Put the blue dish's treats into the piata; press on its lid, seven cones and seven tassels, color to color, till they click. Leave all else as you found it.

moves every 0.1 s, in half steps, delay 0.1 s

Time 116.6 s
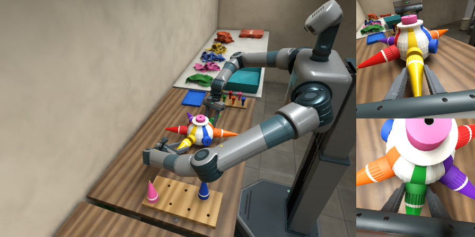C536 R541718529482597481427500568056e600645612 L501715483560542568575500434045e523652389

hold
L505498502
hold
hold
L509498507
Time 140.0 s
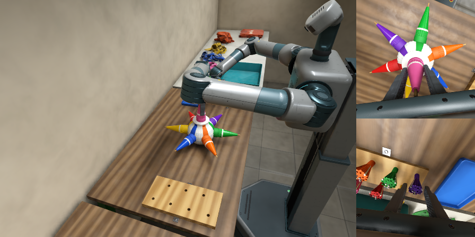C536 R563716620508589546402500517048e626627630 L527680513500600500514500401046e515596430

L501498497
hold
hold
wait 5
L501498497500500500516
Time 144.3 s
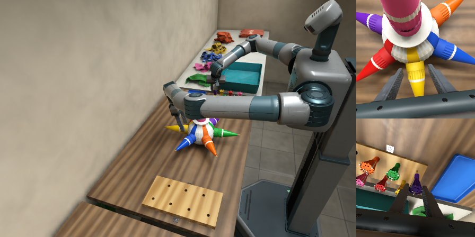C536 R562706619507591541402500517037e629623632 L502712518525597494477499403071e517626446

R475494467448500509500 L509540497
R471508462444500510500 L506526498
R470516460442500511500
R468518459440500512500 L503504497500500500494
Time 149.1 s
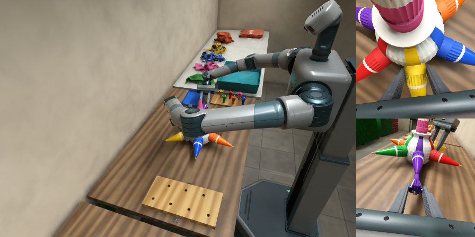C536 R538716580483547413402500519037e628653624 L503718504524597509534501406055e513627420

R501498485
hold
hold
R501498502
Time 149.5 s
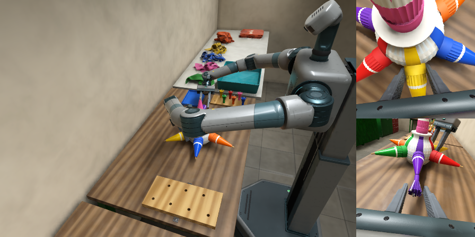C536 R537716578483547413402500519044e628654624 L503718504524597509534500406055e513627420

R506500528
R514502550e491494499
R536502540
R552500513
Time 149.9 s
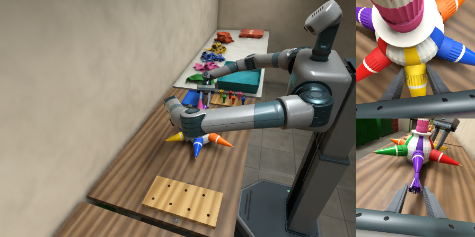C536 R539717583483547413402500519044e628653624 L503718504524597509534500406055e513627420

R546498485
R525496469
R506496466
R498498465
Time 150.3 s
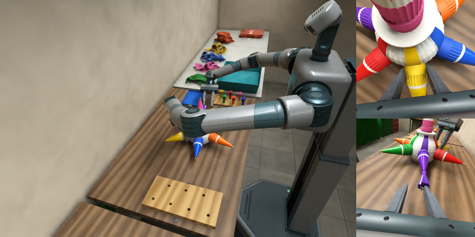C536 R545717582483547413402500519044e634652627 L503718504524597509534500406055e513627420

R496498461
R495498457
R496498461
R498498471
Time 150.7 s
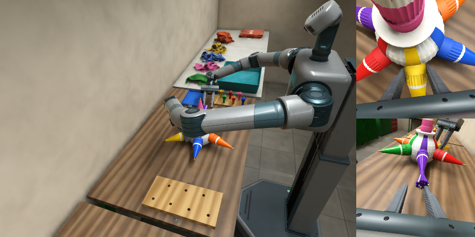C536 R544717579482548414402500521044e635652627 L502718503524597507531500405056e513627420

R501498497
R507498519
R507498523
hold
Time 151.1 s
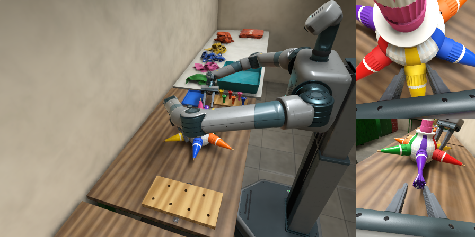C536 R544717579482547414402500520044e634652626 L503718502524597507531500405055e513627420

hold
hold
hold
hold
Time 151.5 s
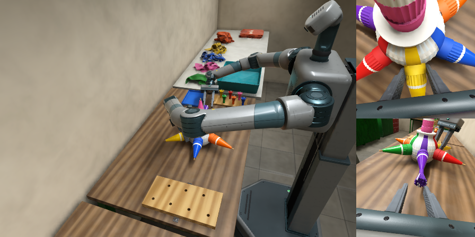C536 R545717582483547413402500519044e634652626 L503718503524597508532500405055e513627420

hold
R502498499
R501500502
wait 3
R509490514510500498500
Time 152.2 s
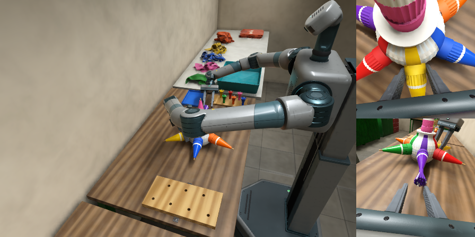C536 R545717582483547413402500519044e634653626 L503718503524597508532500405055e513627420

R518482532524500495509
R538476550552500491500
R558474557575500485500
R572476556594498482500
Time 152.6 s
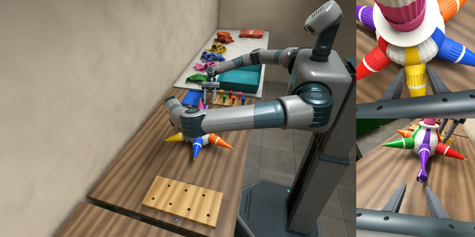C536 R550714589486567427402500519053e640642631 L503718503524597508532500405055e513627420

R580476554602498481500
R581476551604498481500e519416516
R581472551606500482500e492432507
R579470552608500481500
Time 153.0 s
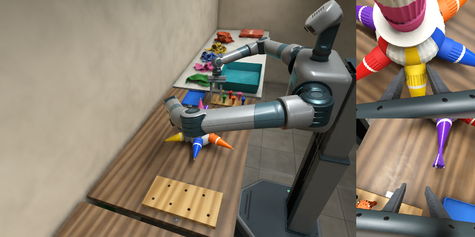C536 R563711597497597476402501518053e646627635 L503718503524597508532500405055e513627421

R579470556606500482500
R574484562601500484500
R567504565589500486495
R549526558562500490500
